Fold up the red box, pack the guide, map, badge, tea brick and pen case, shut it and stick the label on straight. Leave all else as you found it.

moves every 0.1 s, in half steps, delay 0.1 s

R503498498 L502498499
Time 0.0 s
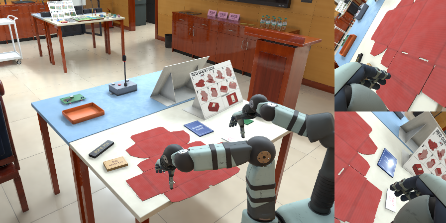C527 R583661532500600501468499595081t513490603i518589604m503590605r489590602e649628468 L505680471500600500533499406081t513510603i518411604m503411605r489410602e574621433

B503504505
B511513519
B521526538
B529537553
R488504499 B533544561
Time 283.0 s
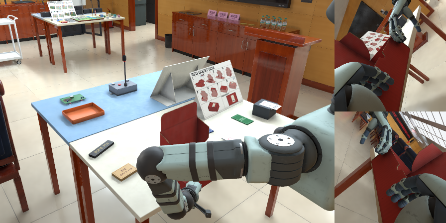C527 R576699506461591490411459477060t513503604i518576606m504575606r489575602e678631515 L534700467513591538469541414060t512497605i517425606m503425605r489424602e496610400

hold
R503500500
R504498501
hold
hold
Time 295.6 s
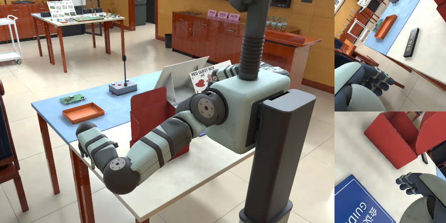C527 R552693618499600499417498444081t513476595i518603596m504603597r489604594e607609589 L433668482497600508541509409060t512497605i517425606m503425605r489424602e476616397

R503550497
R501538498
R503532500
R503524500
R501512498
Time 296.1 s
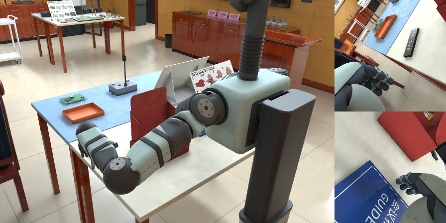C527 R553707618498600499418498443081t513476595i518603596m504603597r489604594e601618587 L433668482497600508541509409060t512497605i517425606m503425605r489424602e476616397

hold
hold
R503502500
R503504500
R503504497
R503504497
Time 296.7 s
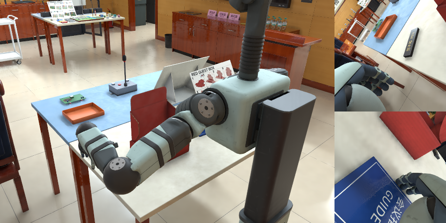C527 R552709618498600499418498443081t513476595i518603596m504604597r489604594e600620586 L433668482497600508541509409060t512497605i517425606m503425605r489424602e476616397

Rm499500500
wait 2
R501502498
R501500498
hold
Rm499499501
hold
Rt500501501
Rt500502502i500497502m500497502r500498501
Rt500505504i500494504m500494504r500495504
Rt500505503
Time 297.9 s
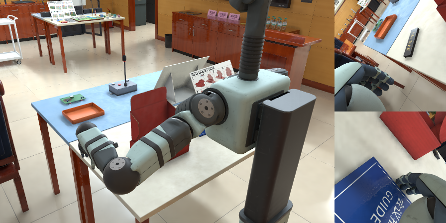C527 R552709618498600499418498443081t513476595i518602596m503604597r489604594e600620586 L433668482497600508541509409060t512497605i517425606m503425605r489424602e476616397

R504500498i500494504m500493504r500495503
R504502498m500492504r500495503
hold
Rt500503502
Rt500503501i500496502m500496501r500497502
